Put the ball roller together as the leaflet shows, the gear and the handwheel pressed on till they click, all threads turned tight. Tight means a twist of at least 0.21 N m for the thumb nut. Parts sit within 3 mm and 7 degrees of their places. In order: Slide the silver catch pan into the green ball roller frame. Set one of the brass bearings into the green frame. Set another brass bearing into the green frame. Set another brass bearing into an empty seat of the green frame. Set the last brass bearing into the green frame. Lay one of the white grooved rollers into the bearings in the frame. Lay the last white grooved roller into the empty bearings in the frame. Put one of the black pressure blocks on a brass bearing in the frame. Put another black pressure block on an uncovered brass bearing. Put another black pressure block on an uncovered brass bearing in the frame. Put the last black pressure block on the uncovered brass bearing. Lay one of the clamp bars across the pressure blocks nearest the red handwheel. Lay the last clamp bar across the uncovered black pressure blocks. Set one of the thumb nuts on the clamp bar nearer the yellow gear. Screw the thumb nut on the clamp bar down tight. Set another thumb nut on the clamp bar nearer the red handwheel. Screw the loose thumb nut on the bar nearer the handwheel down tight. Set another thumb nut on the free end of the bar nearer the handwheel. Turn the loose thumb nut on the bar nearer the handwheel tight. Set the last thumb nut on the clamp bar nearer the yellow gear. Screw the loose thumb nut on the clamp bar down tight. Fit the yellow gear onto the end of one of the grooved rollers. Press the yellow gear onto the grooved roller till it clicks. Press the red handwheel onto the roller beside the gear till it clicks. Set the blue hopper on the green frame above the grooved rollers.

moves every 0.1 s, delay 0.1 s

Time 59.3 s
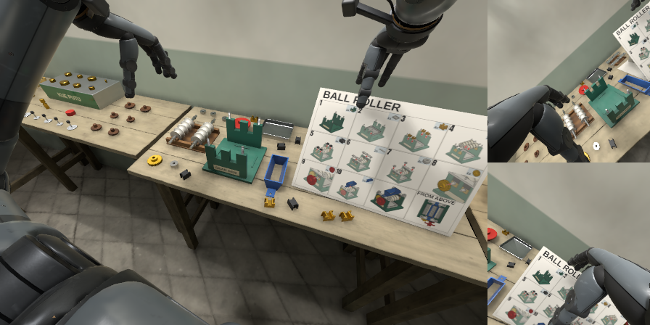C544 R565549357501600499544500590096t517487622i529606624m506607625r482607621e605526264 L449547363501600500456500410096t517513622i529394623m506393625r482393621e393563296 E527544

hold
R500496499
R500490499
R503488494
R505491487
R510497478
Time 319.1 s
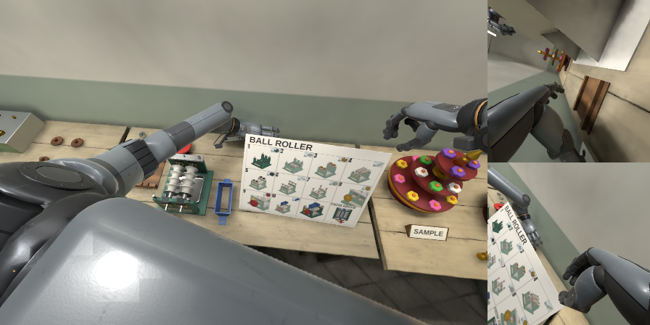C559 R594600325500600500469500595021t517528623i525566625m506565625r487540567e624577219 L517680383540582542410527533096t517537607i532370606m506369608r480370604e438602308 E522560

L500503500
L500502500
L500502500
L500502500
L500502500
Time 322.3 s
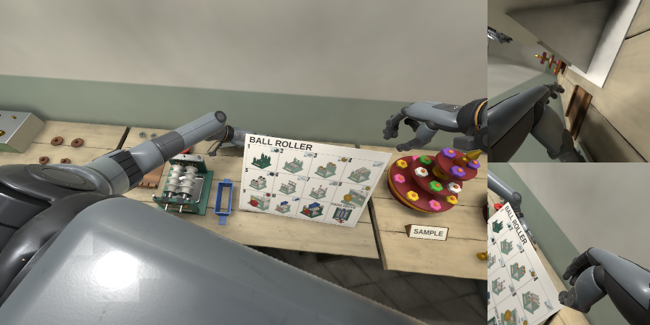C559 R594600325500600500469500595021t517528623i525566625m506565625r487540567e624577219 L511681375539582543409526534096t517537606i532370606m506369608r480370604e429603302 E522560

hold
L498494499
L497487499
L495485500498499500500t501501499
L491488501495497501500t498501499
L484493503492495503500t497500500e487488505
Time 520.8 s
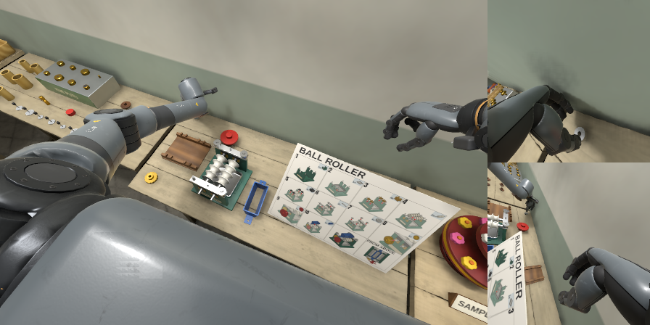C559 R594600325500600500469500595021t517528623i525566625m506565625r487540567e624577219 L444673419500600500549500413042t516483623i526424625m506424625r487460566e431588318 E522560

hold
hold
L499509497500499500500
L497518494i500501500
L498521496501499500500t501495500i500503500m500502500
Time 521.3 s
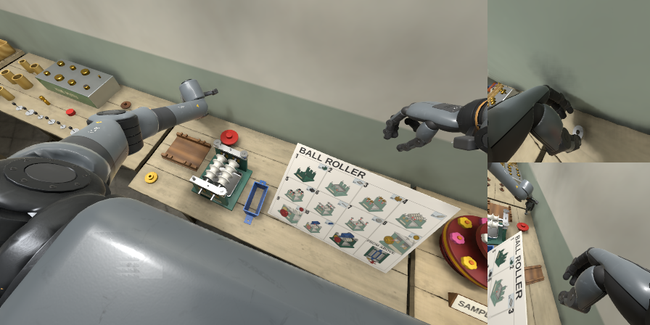C559 R594600325500600500469500595021t517528623i525566625m506565625r487540567e624577219 L443678418500600500550500413042t516483623i526424625m506424625r487460566e433589318 E522560

L500520499t500498500
L501515500500500500500t500497500
L500509500t500493499i500504499m500504499r500500498
L500504500t500499500i500502500m500501500r500500501
Li500499500m500501500r500500501
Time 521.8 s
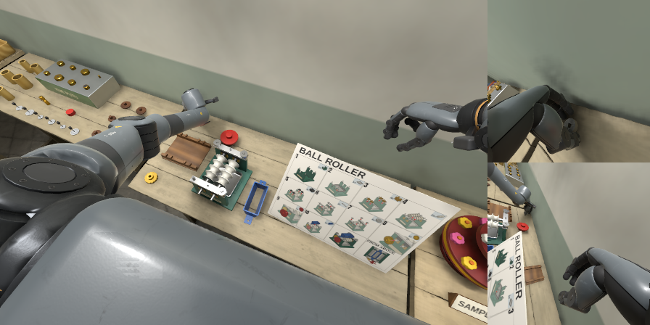C559 R594600325500600500469500595021t517528623i525566625m506565625r487540567e624577219 L443684417500600500550500414032t517477623i526429624m506428624r487460566e441592318 E522560

Li500498500r500500501
Lt500499500i500503500m500502500
Lt500496500i500505500m500505500
hold
Lt500496500i500505500m500505500
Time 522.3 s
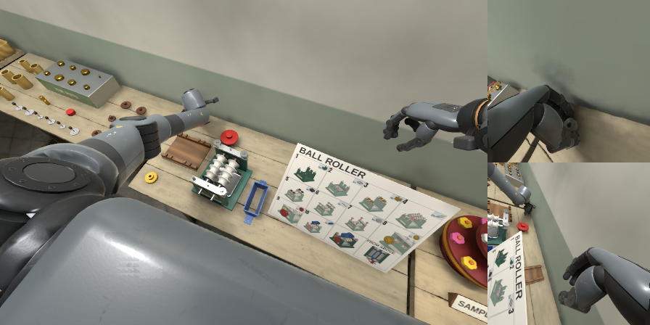C559 R594600325500600500469500595021t517528623i525566625m506565625r487540567e624577219 L444684417500600500550500414027t517475623i525432625m506432624r487460567e441592318 E522560

Lt500496500i500505500m500505500
Li500505500
Lt500501500i499505500m500500501
Lt500498500i500501500m500501500
Lt501493499i500503499m500503499r500500499
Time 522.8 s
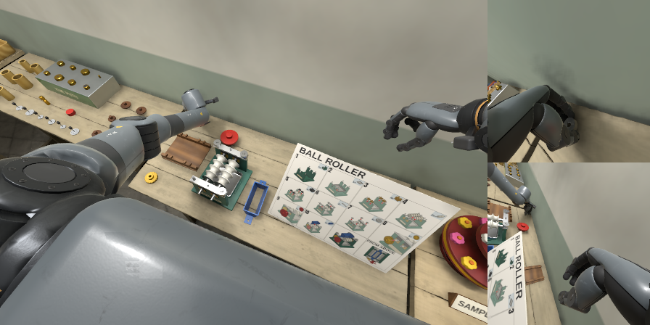C559 R594600325500600500469500595021t517528623i525566625m506565625r487540567e624577219 L444684417500600500550500414023t517475624i525436625m506434625r487460567e441592318 E522560

Lt501489498i500503499m500505498r500500497
Lt501492498m500504499
Lt501491498i500504499r500500497
Lm500504498r500500497
Lt500492498r500500497
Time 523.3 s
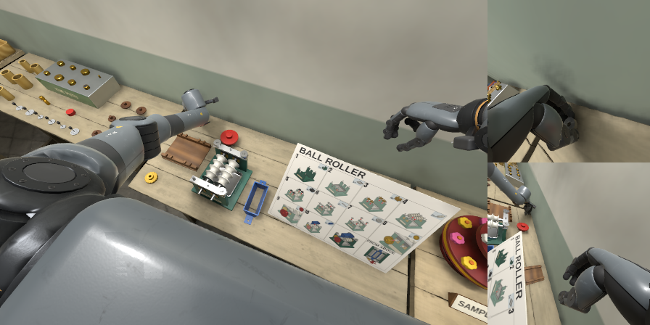C559 R594600325500600500469500595021t517528623i525566625m506565625r487540567e624577219 L444684417500600500550500414021t517473624i525436625m506435625r487460562e441592318 E522560

Lr500500497
hold
Lt501492498r500499497
hold
hold
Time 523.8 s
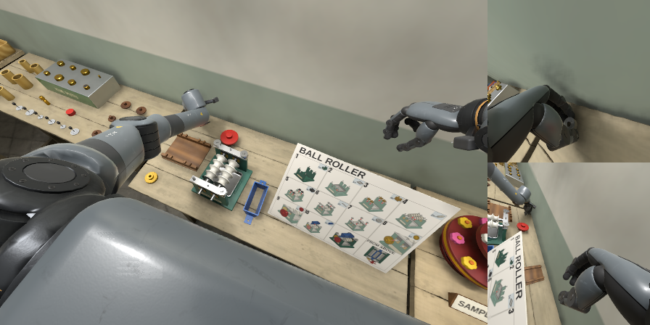C559 R594600325500600500469500595021t517528623i525566625m506565625r487540567e624577219 L444684417500600500550500414021t517473623i525436625m506435624r487459558e441592318 E522560

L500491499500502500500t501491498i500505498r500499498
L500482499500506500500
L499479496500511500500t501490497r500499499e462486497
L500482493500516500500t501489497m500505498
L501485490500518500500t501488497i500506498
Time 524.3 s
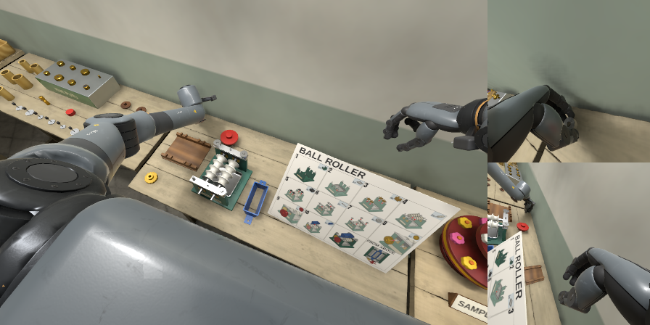C559 R594600325500600500469500595021t517528623i525566625m506565625r487540567e624577219 L444676415500600501533501405020t517472623i525436624m506435624r486457557e426588316 E522560

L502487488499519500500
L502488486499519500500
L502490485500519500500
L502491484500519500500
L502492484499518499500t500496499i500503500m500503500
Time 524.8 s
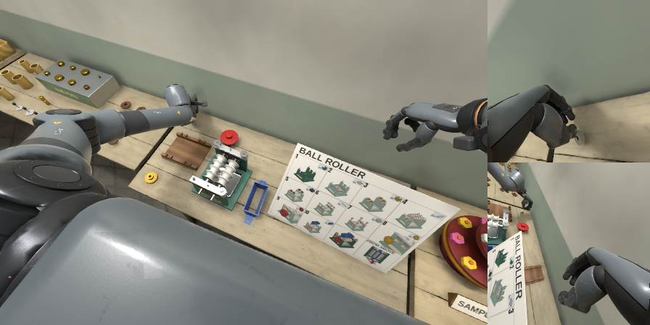C559 R594601325500600500469500595021t517528623i525566625m506565625r487540567e624577219 L445670408499600501501501400005t518462621i525442622m506440622r486457557e411580311 E522560

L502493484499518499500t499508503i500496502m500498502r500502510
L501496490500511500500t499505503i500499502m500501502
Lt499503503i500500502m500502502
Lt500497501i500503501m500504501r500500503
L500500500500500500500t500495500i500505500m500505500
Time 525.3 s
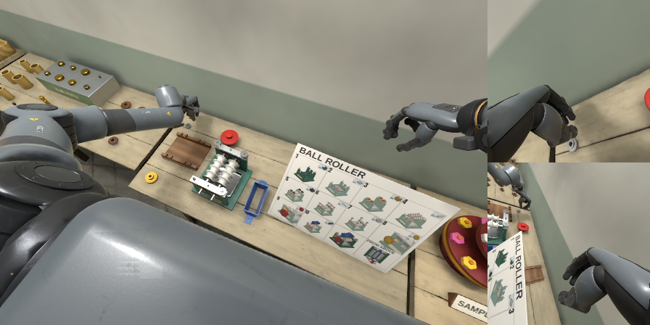C559 R594601325500600500469500595021t517528623i525566625m506565625r487540567e624577219 L446668404500600501484501401006t517465624i524442625m506442625r487460567e407576309 E522560

Lt500494500i499506500m500505500
Lt500499501i500501501m500505499
Lt499514502i501484503m500511490
Lt500532502i504464502m500515472
Lt500545498i504458499m500510458
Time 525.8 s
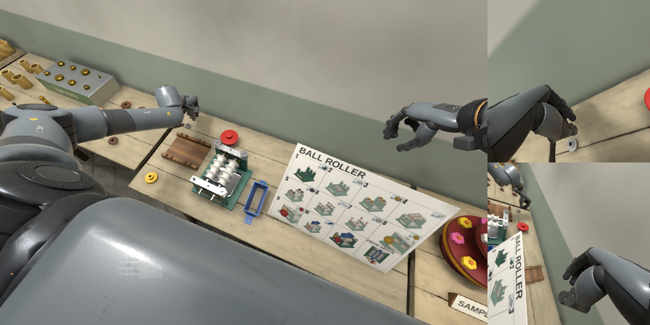C559 R594600325500600500469500595021t517528623i525566625m506565625r487540567e624577219 L446668404500600501484501401024t516481626i526421629m506459605r487460567e407576309 E522560

Lt501535497i503470497m500502465
Lt501524496i502481496
Lt500511497m500498494
Lm500498497
Lt499500500i500498499m500498497
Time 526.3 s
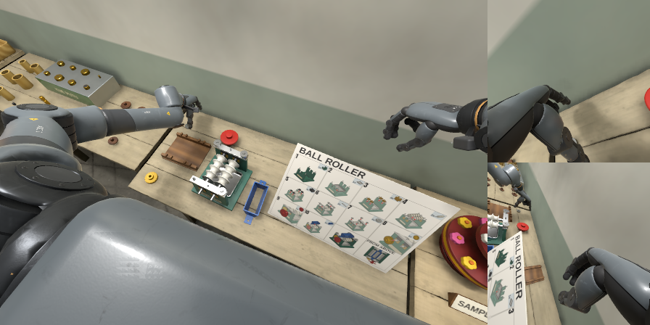C559 R594600325500600500469500595021t517528623i525566625m506565625r487540567e624577219 L446668404500600501484501401068t517512622i529397625m506458578r487460567e407576309 E522560

L499501500500498498500t500499501
L497502500500494496500t500496501i500502500
L495503499501492495500
L494504499501492494500t500496501
L494504500501492494500t500495501i500497499
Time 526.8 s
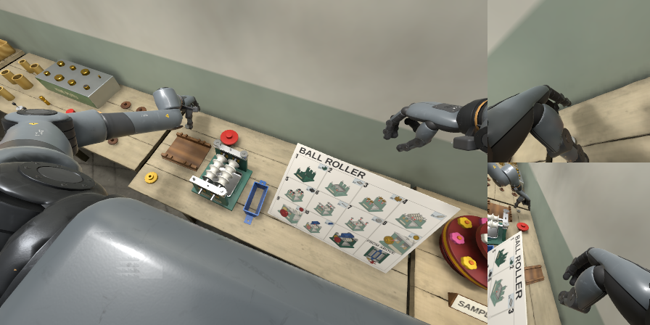C559 R594600325500600500469500595021t517528623i525566625m506565625r487540567e624577219 L444670404508600502496503400062t517508623i528403626m506456575r487460567e406578307 E522560

L495503500501491494500t500492502i500501500m500500498r500500499
L495504500500491494500t500496500i500498499m500500499r500501500
L495504500500491494500t500497500i500499499r500501500
L495503500501491493500t500498499i500497498m500500501r500500501
L495504499501491493500t500497500i500498498
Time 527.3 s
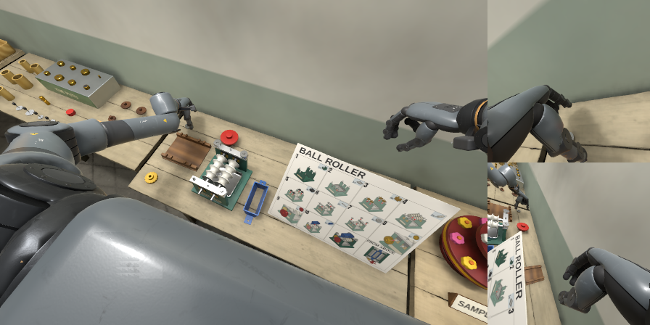C559 R594601325500600500469500595021t517528623i525566625m506565625r487540567e624577219 L441672404519598506514503401053t517501624i528407627m506456575r487460567e405583303 E522560

L495504499501492494500t500496500i500503498
L495504499501492494500i501497499r500500499
L495504499501491494500t500501500i501495499
L495503500501491494500t500496500i500500499
L494505499501490493500i499509499
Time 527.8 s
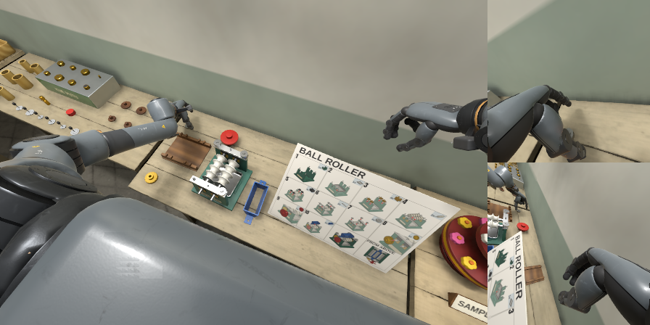C559 R594601325500600500469500595021t517528623i525566625m506565625r487540567e624577219 L439673404528595510529502404052t517499624i528404625m506456575r487460566e406588299 E522560

L493505499501490493500t500496500i499510500
L493506499501489493500t500496500i500504500
L494505500501489492500t500496500i500505500
L495506499501490492500
L494507499500490493500t500496500i500505500
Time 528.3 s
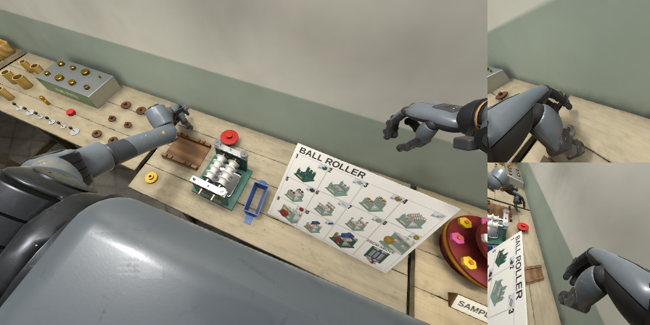C559 R594601325500600500469500595021t517528623i525566625m506565625r487540567e624577219 L436677403540590520549497413039t517492624i527416625m506456575r487460566e408594294 E522560

L495507500500491494500t500498500i500505500
L495507499501491494500t500497500i500505500
L496506499501492495500i500505500
L497505500501494496500t500498500i500504500
L498503500501496497500t500497500
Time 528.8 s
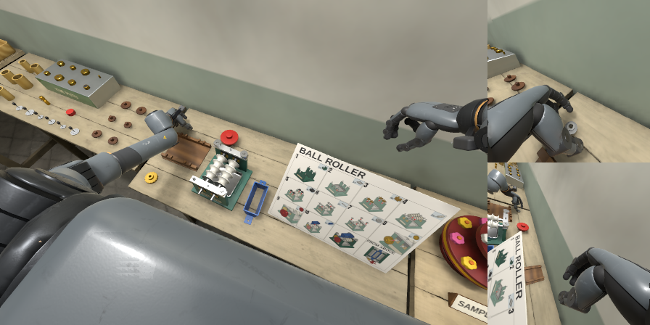C559 R594600325500600500469500595021t517528623i525566625m506565625r487540567e624577219 L433680403545585527560493421032t517488624i526423625m506456575r487460566e411600291 E522560

L499502499500498498500
Lt499496500
Lt500499500i500502500
Lt500495499i500506499m500500499r500500499
Lt500498500i500501500m500499500r500500501
Li500498500m500499500r500500501
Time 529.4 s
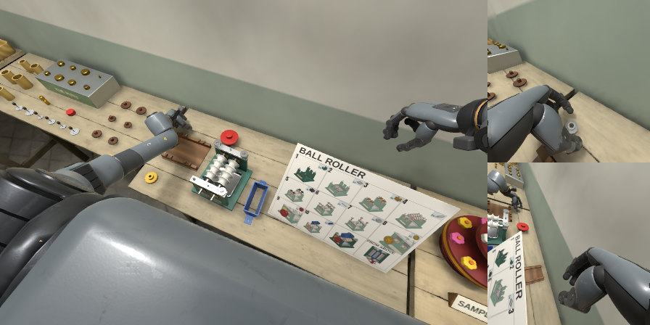C559 R594601325500600500469500595021t517528623i525566625m506565625r487540567e624577219 L433680403546585527561492421025t517483623i526427625m506456575r487460566e412600291 E522560

Lm500500501
hold
L499501501500499500500m500501500
L499504501500498500500
L499505501
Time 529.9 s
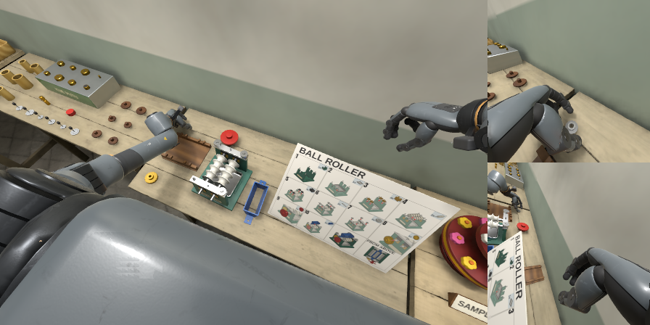C559 R594600325500600500469500595021t517528623i525566625m506565625r487540567e624577219 L433681404545585528562492422027t517483624i526424625m506456575r487460567e413601291 E522560

L499505501500499500500
L499505501500498500500
L499505500
L500504500
L500503500
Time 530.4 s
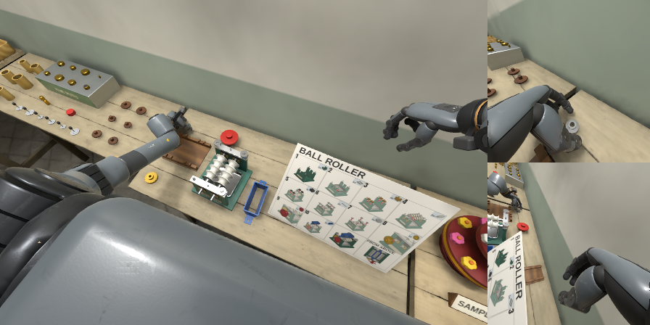C559 R594601325500600500469500595021t517528623i525566625m506565625r487540567e624577219 L433684404545585528564492423027t517483624i526424625m506456575r487460567e415603291 E522560

L500503500
L500503500
L500503500
hold
L500500500
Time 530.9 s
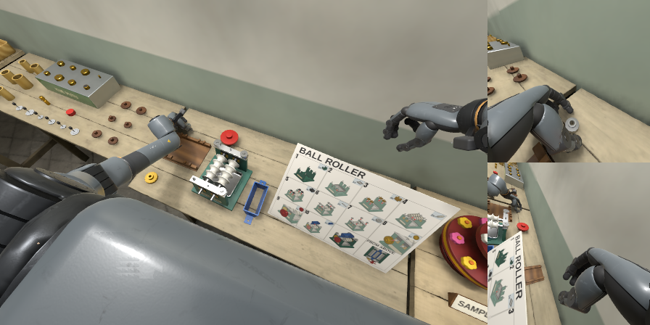C559 R594600325500600500469500595021t517528623i525566625m506565625r487540567e624577219 L433685404545585528564492423027t517483624i526424625m506456575r487460567e416603292 E522560

hold
hold
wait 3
L499500500498500499500t499500499
L499501500497500499500t500497500i500503500
L499501500498500499500t500495500i500505500
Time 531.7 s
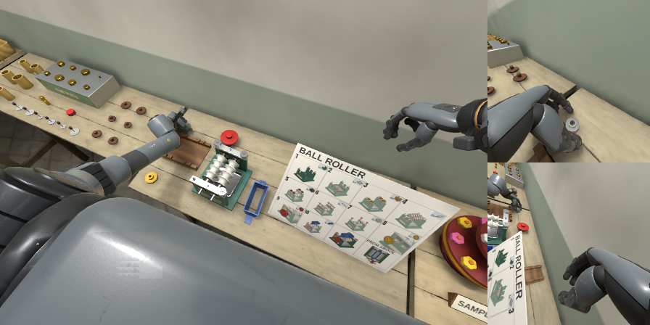C559 R594600325500600500469500595021t517528623i525566625m506565625r487540567e624577219 L432685404546585527564490424026t517483623i526424625m506456575r487460567e416602293 E522560

hold
Lt500496500i500505500
Lt500496500i500505500
Lt500496500i500505500
Lt500496500i500506500
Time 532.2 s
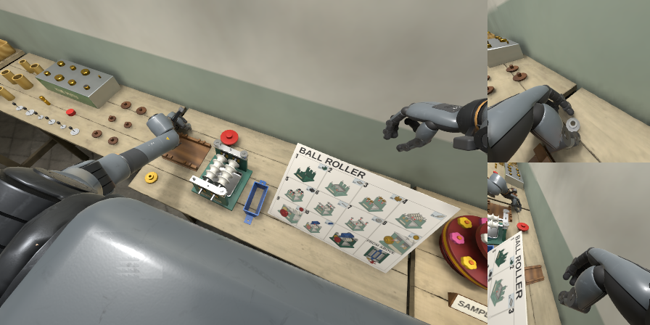C559 R594601325500600500469500595021t517528623i525566625m506565625r487540567e624577219 L432685404546585526564489424017t517476624i526430625m506456575r487460567e415602293 E522560

Lt500496500i500506500
Lt500496500i500506500
Lt500499500i500506500
Lt500498499i500504499r500500499
Lt500493498i499508497m500500497r500500497
